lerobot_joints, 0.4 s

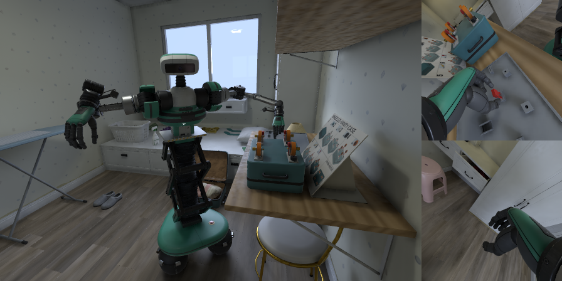R joints 132 98 -106 115 -114 86 -131, 423 -490 1116, 1 1 -100, 82 -57 0, 42, tips 15 18 125, 21 75 125, 4 76 125, -12 76 122, -28 78 109. L joints 91 121 -102 95 129 -66 -85, 241 570 927, 0 0 -100, -71 70 0, 19, tips 15 -23 124, 15 -71 125, 7 -44 74, -10 -41 66, -21 -39 60. Torso joints 287. Base. Camera 1269 -364 1336, -87 38 -30, 42 91 -4
{"right_j1.pos": 131.8, "right_j2.pos": 98.3, "right_j3.pos": -106.3, "right_j4.pos": 115.4, "right_j5.pos": -114.3, "right_j6.pos": 86.5, "right_j7.pos": -130.8, "right_grip.pos": 44, "right_thumb_x.pos": 15.0, "right_thumb_y.pos": 18.3, "right_thumb_z.pos": 124.5, "right_index_x.pos": 21.0, "right_index_y.pos": 74.8, "right_index_z.pos": 124.8, "right_middle_x.pos": 4.1, "right_middle_y.pos": 75.8, "right_middle_z.pos": 125.0, "right_ring_x.pos": -12.4, "right_ring_y.pos": 76.3, "right_ring_z.pos": 121.8, "right_little_x.pos": -27.6, "right_little_y.pos": 77.8, "right_little_z.pos": 109.1, "left_j1.pos": 91.0, "left_j2.pos": 120.9, "left_j3.pos": -102.4, "left_j4.pos": 94.6, "left_j5.pos": 129.2, "left_j6.pos": -66.4, "left_j7.pos": -84.8, "left_grip.pos": 20, "left_thumb_x.pos": 14.8, "left_thumb_y.pos": -23.0, "left_thumb_z.pos": 124.3, "left_index_x.pos": 15.0, "left_index_y.pos": -71.0, "left_index_z.pos": 125.3, "left_middle_x.pos": 6.5, "left_middle_y.pos": -43.6, "left_middle_z.pos": 73.9, "left_ring_x.pos": -10.1, "left_ring_y.pos": -40.5, "left_ring_z.pos": 65.8, "left_little_x.pos": -21.4, "left_little_y.pos": -39.3, "left_little_z.pos": 59.8, "t1.pos": 287.4, "forward.pos": 0.0, "left.pos": 0.0, "turn_left.pos": 0.0}

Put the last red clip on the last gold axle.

{"right_j1.pos": 131.8, "right_j2.pos": 98.3, "right_j3.pos": -106.3, "right_j4.pos": 115.4, "right_j5.pos": -114.3, "right_j6.pos": 86.5, "right_j7.pos": -130.8, "right_grip.pos": 44, "right_thumb_x.pos": 15.0, "right_thumb_y.pos": 18.7, "right_thumb_z.pos": 123.8, "right_index_x.pos": 21.0, "right_index_y.pos": 75.0, "right_index_z.pos": 124.8, "right_middle_x.pos": 4.1, "right_middle_y.pos": 75.9, "right_middle_z.pos": 125.0, "right_ring_x.pos": -12.5, "right_ring_y.pos": 76.5, "right_ring_z.pos": 121.7, "right_little_x.pos": -27.5, "right_little_y.pos": 77.6, "right_little_z.pos": 109.1, "left_j1.pos": 91.1, "left_j2.pos": 120.8, "left_j3.pos": -102.7, "left_j4.pos": 94.5, "left_j5.pos": 129.3, "left_j6.pos": -66.1, "left_j7.pos": -85.0, "left_grip.pos": 13, "left_thumb_x.pos": 14.8, "left_thumb_y.pos": -29.0, "left_thumb_z.pos": 124.3, "left_index_x.pos": 15.0, "left_index_y.pos": -66.0, "left_index_z.pos": 125.3, "left_middle_x.pos": 6.5, "left_middle_y.pos": -43.3, "left_middle_z.pos": 73.9, "left_ring_x.pos": -10.2, "left_ring_y.pos": -40.5, "left_ring_z.pos": 65.8, "left_little_x.pos": -21.1, "left_little_y.pos": -39.3, "left_little_z.pos": 59.9, "t1.pos": 287.4, "forward.pos": -0.2, "left.pos": -0.1, "turn_left.pos": 0.0}
